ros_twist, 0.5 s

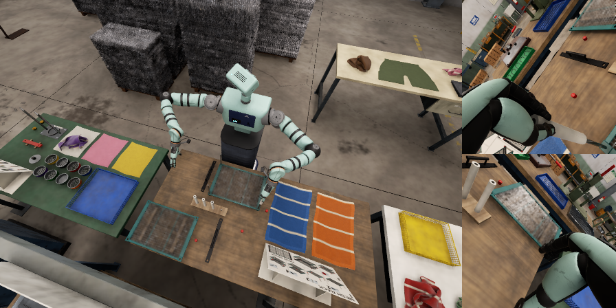R 477 -332 1016, 0 0 -100, 100 0 0, 81, tips 13 -10 103, 18 89 104, 3 90 105. L 555 276 1062, 3 2 -100, -99 16 -2, 6, tips 13 -28 104, 18 -43 104, 3 -51 105. Base. Camera 976 190 2125, -51 -15 -85, -31 95 2

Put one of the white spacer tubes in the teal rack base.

right_twist: {linear: {x: 0.000, y: 0.000, z: 0.000}, angular: {x: 0.00, y: 0.00, z: 0.00}}
right_gripper: {position: 0.081}
right_thumb: {thumb_x: 0.000, thumb_y: 0.000, thumb_z: 0.000}
right_index: {index_x: 0.000, index_y: 0.000, index_z: 0.000}
right_middle: {middle_x: 0.000, middle_y: 0.000, middle_z: 0.000}
left_twist: {linear: {x: -0.001, y: -0.001, z: -0.063}, angular: {x: 0.00, y: 0.00, z: 0.00}}
left_gripper: {position: 0.000}
left_thumb: {thumb_x: 0.000, thumb_y: 0.000, thumb_z: 0.000}
left_index: {index_x: 0.000, index_y: 0.000, index_z: 0.000}
left_middle: {middle_x: 0.000, middle_y: 0.000, middle_z: 0.000}
cmd_vel: {linear: {x: 0.000, y: 0.000}, angular: {z: 0.000}}
